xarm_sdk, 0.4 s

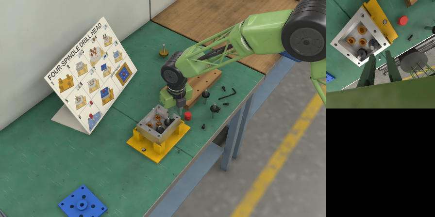R 857 11 132, 0 0 -100, -52 -86 0, 26. Base. Camera 445 811 1202, 33 -57 -75, -86 -50 0
arm.set_servo_cartesian([857.3, 11.4, 131.7, -179.8, -0.1, -31.0])
arm.set_gripper_position(211)
base.move(0.0, 0.0, 0.0)

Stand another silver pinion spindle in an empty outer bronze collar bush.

arm.set_servo_cartesian([803.2, -85.4, 132.3, -180.1, 0.1, -32.9])
base.move(0.1, 0.1, 0.0)
